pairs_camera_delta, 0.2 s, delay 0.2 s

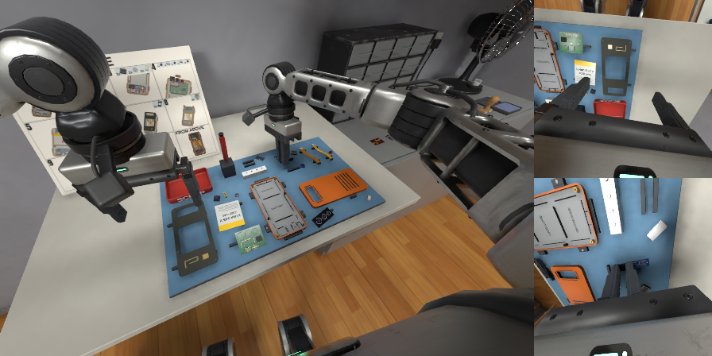R 46 -56 557, 9 80 59, -47 -49 73, 11. L -179 45 319, 0 68 74, -97 19 -17, 110. Base. Head -15 47. Camera 406, 0 -68 -74

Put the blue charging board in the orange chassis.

R: position x=-1 y=-8 z=-7 rotation rx=+0.0 ry=+0.2 rz=+0.2 grip=-3 | L: position x=+0 y=+0 z=+0 | base forward=+0 left=+0 turn_left=+0.0 | head pan=-0.1 tilt=+0.0
